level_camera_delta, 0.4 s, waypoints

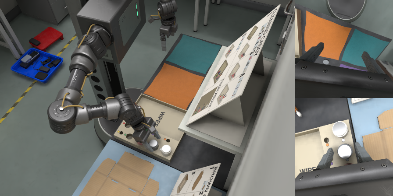R -63 1185 635, 40 89 -21, -47 0 -88, 62. L 27 1039 1145, 0 100 0, 39 0 92, 110. Base. Camera 1253, -6 80 60, 100 8 0

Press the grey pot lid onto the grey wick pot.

R527454538501494502500 L500500500
